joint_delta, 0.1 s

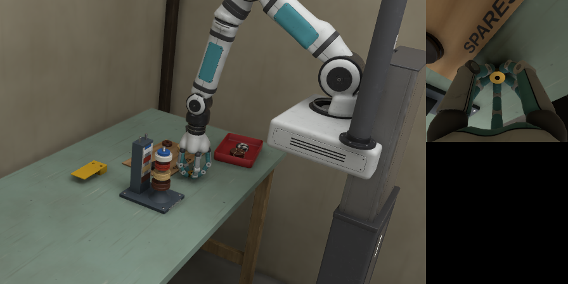R joints -9 49 119 0 12 -163, 469 69 20, 0 0 -100, -99 13 0, 27, tips 0 -20 147, 20 -7 147, 13 18 147, -13 18 147, -20 -6 147. Torso joints 788. Camera -269 1315 789, 43 -80 -41, -85 -52 12

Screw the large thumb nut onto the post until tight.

R500476512500512500484t500511494i485505491m490486492r509486492l515505491
